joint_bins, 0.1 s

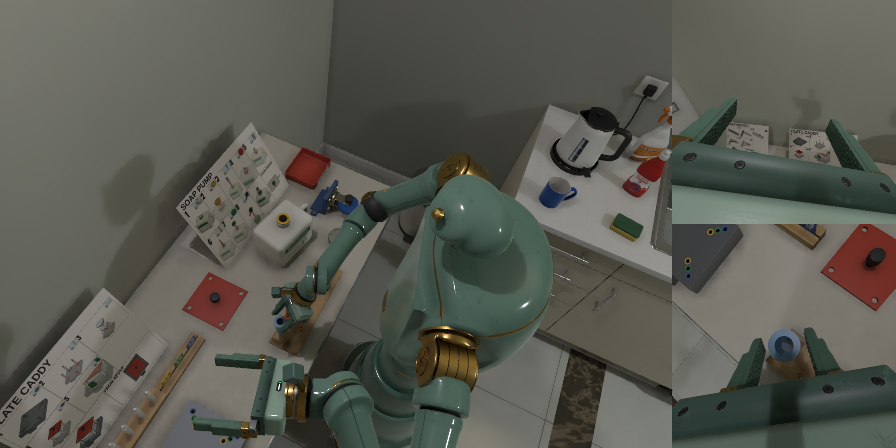R joints 37 12 -73 90 41 -76 -122, 422 52 166, 42 32 -85, 60 -80 0, 49. L joints 13 82 31 135 -153 80 5, 424 412 748, 99 12 -7, 8 -92 -38, 110. Torso joints 528. Base. Camera 250 591 1578, 5 -54 -84, -98 -20 7

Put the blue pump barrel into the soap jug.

128 128 128 128 128 128 128 98 128 128 128 128 128 128 128 255 128 128 128 128
